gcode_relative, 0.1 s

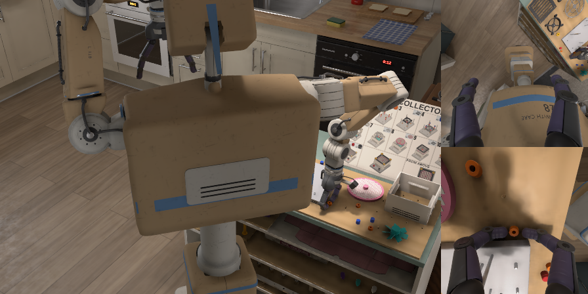R 225 -442 7, 0 0 -100, -62 79 0, 22, tips 0 -19 130, 0 20 130. L 274 72 558, 0 0 -100, 0 -100 0, 126, tips 0 75 146, 0 -74 147. Base. Camera -966 200 1148, 81 -18 -56, -23 -97 -2

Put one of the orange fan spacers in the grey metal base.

T1 G91 G1 X0.0 Y0.0 Z0.0 A0.0 B0.0 C0.0 S16.0
T1 M100 (thumb) 0.0 0.9 -0.1
